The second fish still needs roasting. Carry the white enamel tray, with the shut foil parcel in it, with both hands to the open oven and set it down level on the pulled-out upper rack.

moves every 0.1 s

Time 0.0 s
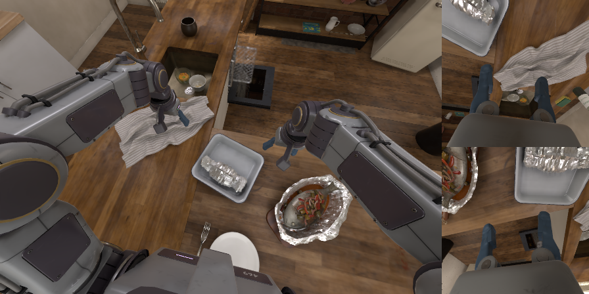C569 R546611292500600500402500521072e550532232 L460610317500600500402500521072e447533256

R500500500500500500470 L500500500500500500470
R499507496501501501500 L503507498500501499500
R498517489502502501500 L508517496500502498500
R495531479504505503500 L515532493500505495500
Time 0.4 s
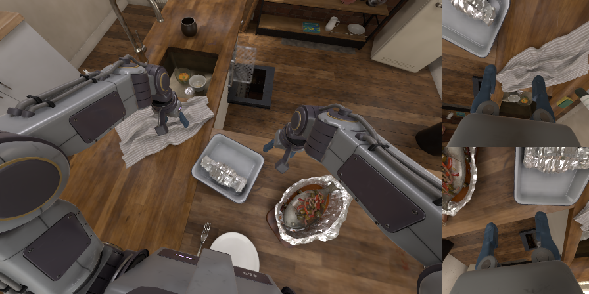C569 R545614290499600501403499522060e551532231 L462613317501600500402501522057e447534257

R493543472506509505500 L521545491501508492500
R492551469508513508500 L525553489502511489500
R491554469510516509500 L527557489502514486500
R491555472512517510500 L527557489502515484500
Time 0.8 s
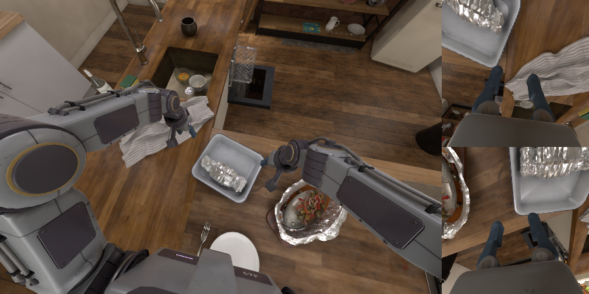C569 R543630281492599510407489535042e556532231 L469629314513599501407512534042e447538262

R490555476513517511500 L526557490502516483500
R491553482511515510500 L524555491502514485500
R492549488508512507500 L522552493502510489500
R494541494505507504500 L517543495501506493500
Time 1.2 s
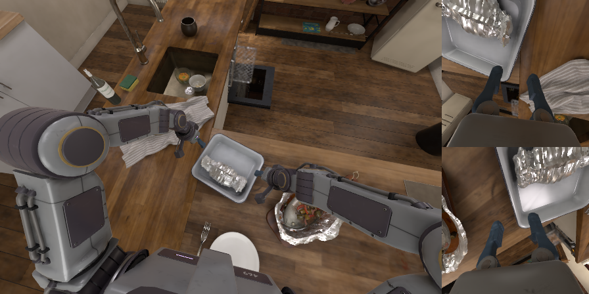C569 R540647276486596523415476547042e561538238 L477646311527596499415524547042e445546271

R495531498503504502500 L512533497501503496500
R497520500 L507521499
R498511501 L504512499
hold
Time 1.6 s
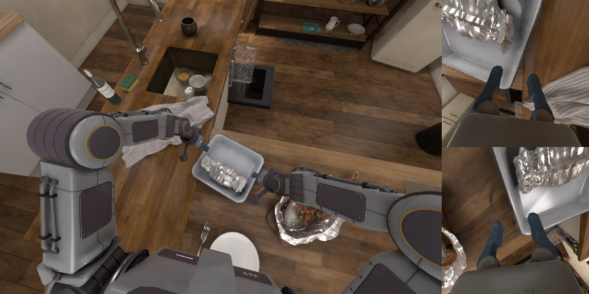C569 R539653276485596525416474548042e561544243 L479653310529596499416526548042e447552275

hold
hold
R500501500 L500501500
R498509503 L502509501
R496519506 L505519502
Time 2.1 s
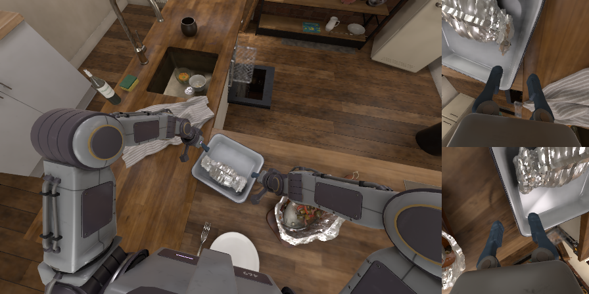C569 R539655276485596525416474548042e561544244 L479655310529596499416526548042e447553275

R495528508 L508528501
R494531509500500500491 L509532501500501500491
R495531508 L509531500
R495528507500500500482 L508528500500500500482
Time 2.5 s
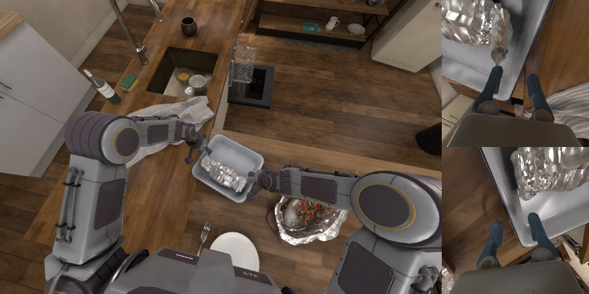C569 R537664279485596525416474549042e560552251 L482664311529596499417526549040e450560278

R496524506 L507524500
R497520505 L507521499
R498514503 L505514499
hold
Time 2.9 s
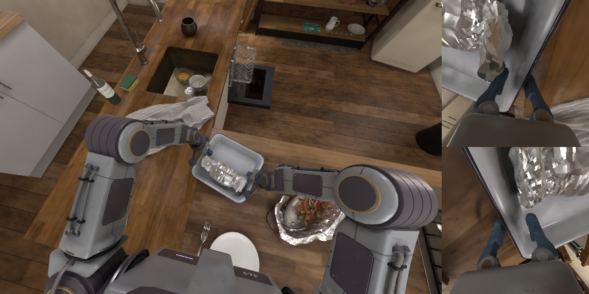C569 R536670280485596525416474549031e559559254 L484670310529596499416526548024e452566280

hold
R500501500500500500473 L500501500500500500476
hold
hold
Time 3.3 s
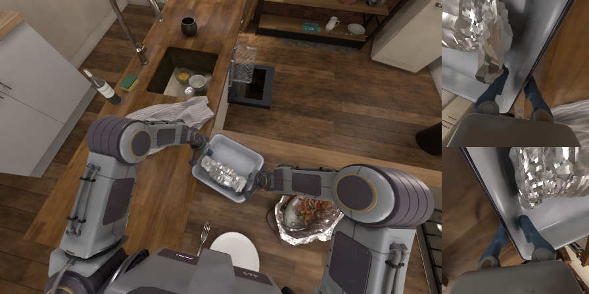C569 R536671280485596525416474548009e558560255 L484671310529596499416526548021e452567280

hold
hold
hold
hold
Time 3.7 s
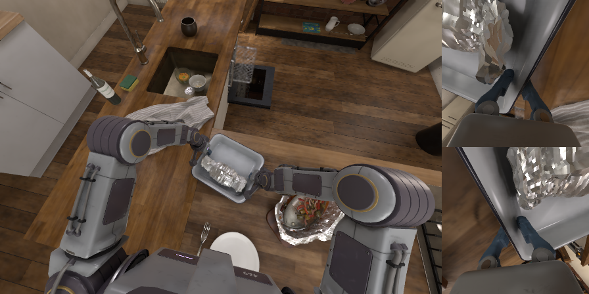C569 R536671280484595525417473548005e559560255 L485671310530595499417527548005e452567281

hold
hold
hold
hold
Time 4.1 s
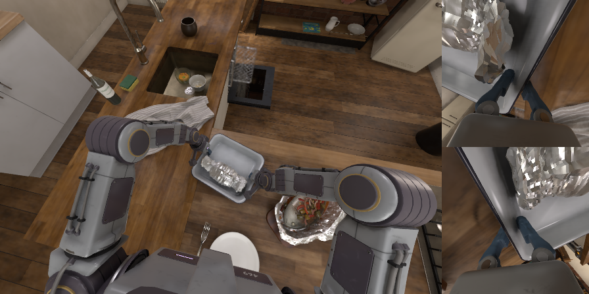C569 R536671281483595526417471548005e560560255 L485671310532595497417529548004e451567281

hold
R502493499499499497500 L498492501
R502484500499498497500 L497484499502499503500
R503472500499495497500 L496472496502497503500
R505464501498492497500 L494464491501494504500
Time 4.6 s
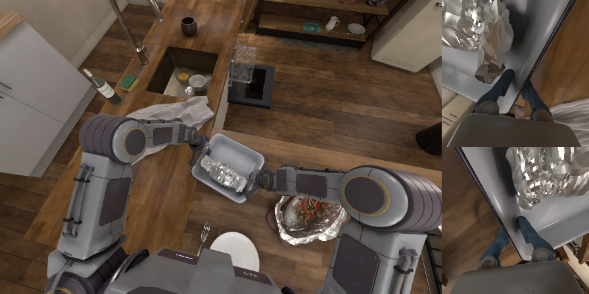C569 R536667281482595526417471547004e560557253 L484667310532595499416529547004e450564280

R506459500498488497500 L492459482501490504500
R506458498498485497500 L490457473501487504500
R506461494499484497500 L489460464501485504500
R504465489499483497500 L489465458500484504500
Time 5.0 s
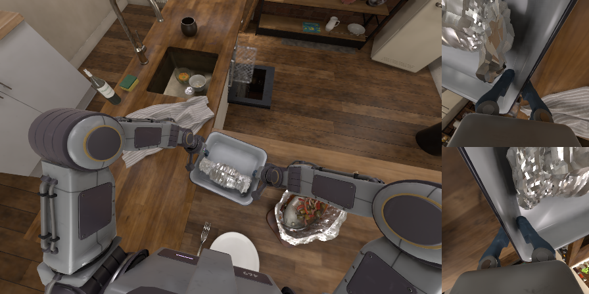C569 R537655280478595523411471535005e563547246 L482655302532595503411529535004e447550273

R503472482499485497500 L489472454500486504500
R502478477499488497500 L490478453500488504500
R500485474500492497500 L491484457500492504500
R500490474500495496500 L493490464
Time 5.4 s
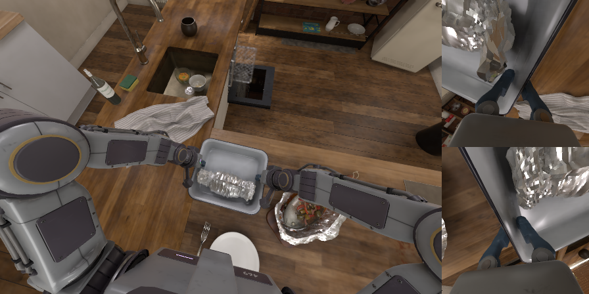C569 R537647274475595519407471522004e564540239 L480647288531595508407529522004e444540265

R500494481 L494494476499498504500
hold
hold
hold
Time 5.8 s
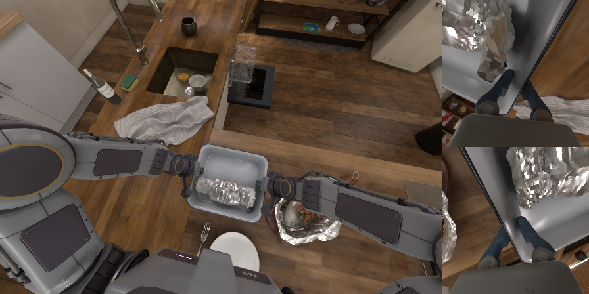C569 R537646269475595519406471520004e565538237 L479646282531595509406529520004e444537262

hold
hold
B503498502
B507495505
B513492509
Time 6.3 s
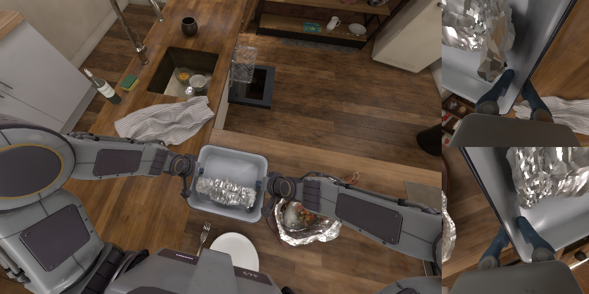C569 R537646269475595519406471520004e565538237 L479646282531595509406529520004e444537262

B519488513
B525485517
B531482520
B536479524
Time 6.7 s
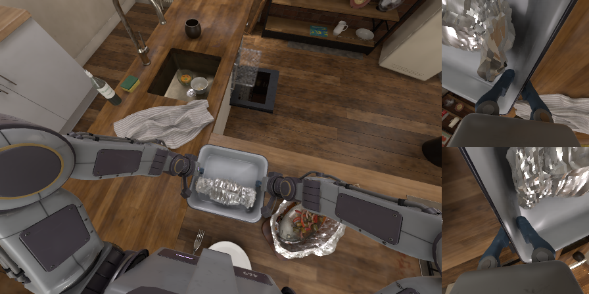C569 R537646269475595519406471520004e565538237 L479646282531595509406529520004e444537262

B540476527
B544473530
B549471532
L498499501 B553469535
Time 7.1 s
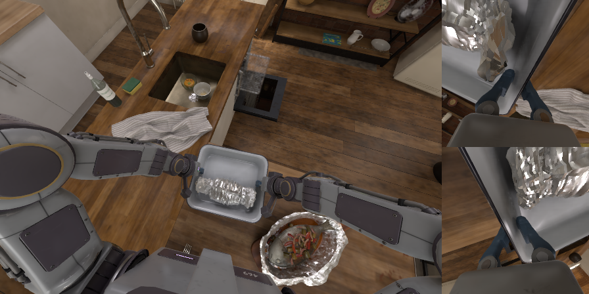C569 R537646269475595519406471520004e565538237 L479646282531595508406529520004e444537262

B556467538
B559465540
B561464541
B563463542
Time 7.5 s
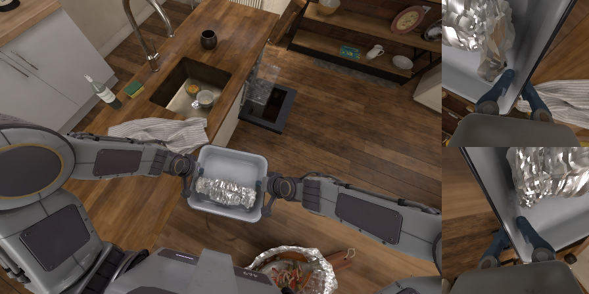C569 R537646269475595519406471520004e565538237 L479646282531595509406529520004e444537262

B565463543
B567462544
B567462544
B566462544
